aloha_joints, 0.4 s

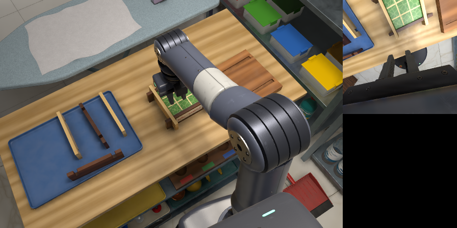R joints -11 19 88 -1 73 4, 452 75 229, -1 -1 -100, 12 -99 1, 28. Torso joints 511. Base. Camera -1 188 1009, 46 -9 -88, -29 -95 -5
[-0.194, 0.324, 1.544, -0.009, 1.281, 0.076, 0.25, 0.511, 0.000, 0.000, 0.000]

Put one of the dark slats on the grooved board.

[-0.375, 0.489, 1.439, 0.002, 1.223, 0.198, 0.25, 0.511, 0.000, 0.000, 0.000]
